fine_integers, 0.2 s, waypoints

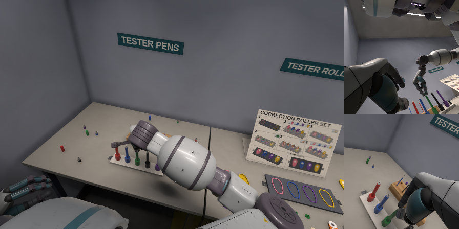R 574 -65 985, 10 6 -99, 89 44 11, 0, tips 21 43 153, 25 68 156, 9 55 86. L 293 177 966, 78 -57 -26, -21 15 -96, 30, tips 22 -33 154, 30 -83 155, 6 -84 154. Base. Camera 74 -304 1598, 79 13 -60, 23 -97 8
57387,-6529,98521,16237,26223,1564,0,2112,4323,15339,2458,6773,15570,900,5486,8582,29262,17702,96612,-9699,19050,-14598,2965,2164,-3317,15367,2965,-8291,15452,603,-8353,15437,0,0,0

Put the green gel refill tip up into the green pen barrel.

57370,-6533,98557,16360,26151,1558,0,2112,4223,15339,2458,6872,15570,902,5495,8583,29293,17689,96590,-9699,19050,-14598,3064,2178,-3318,15372,2962,-8318,15425,556,-8349,15442,5,-68,6
